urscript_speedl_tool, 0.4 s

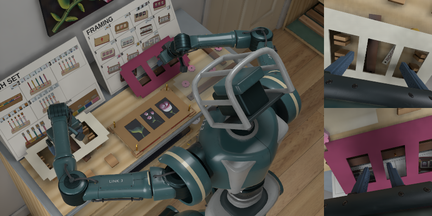R 58 1528 1255, -30 90 33, -74 0 -67, 41. L -305 1532 854, 0 100 0, -75 0 -66, 110. Base. Camera 1588, 3 83 55, 100 -3 0

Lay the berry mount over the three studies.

speedl(in_tool([0.001, 0.000, 0.009, -0.02, 0.00, -0.01]), a=5) # right
rq_move(159) # right
speedl(in_tool([0.000, 0.002, 0.010, 0.00, 0.00, 0.00]), a=5) # left
rq_move(1) # left
set_base([0.000, 0.000, 0.000])
